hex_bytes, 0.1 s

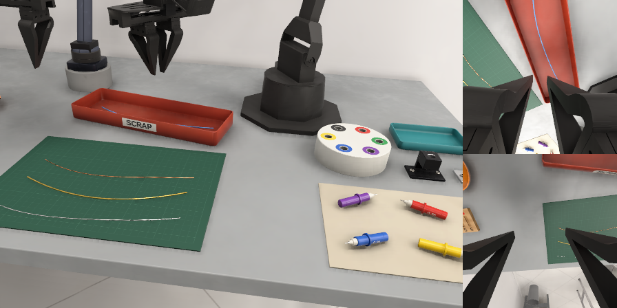R -324 179 565, -1 100 -2, 99 1 -17, 66. L -116 204 628, 1 100 -1, 64 0 77, 18. Camera 326, 2 51 86, 100 -4 0

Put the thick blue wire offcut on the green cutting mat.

8008008008008008000008B27EA8A581380F725B91
